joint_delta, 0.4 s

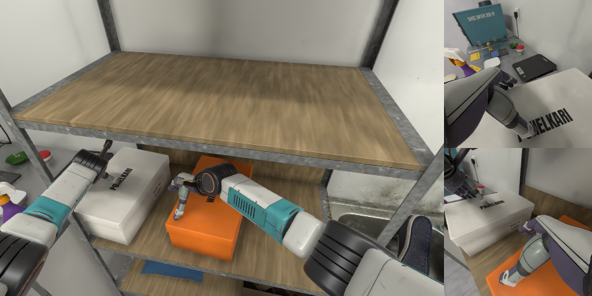R joints 45 5 -56 52 54 -36 29, 604 109 133, -15 52 -84, 97 22 -4, 93, tips 15 -10 122, 21 103 119, 4 105 123, -13 105 119, -27 102 98. L joints 47 18 -27 36 -2 -49 99, 713 362 131, 42 -19 -89, -30 -95 6, 93, tips 15 10 122, 21 -103 119, 4 -105 123, -13 -106 119, -28 -102 98. Torso joints 688. Camera 113 -6 720, 78 -5 -62, -6 -100 0

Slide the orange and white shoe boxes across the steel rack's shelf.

R476543485558488506532500r500500500l499500500 L481485496526483490519500
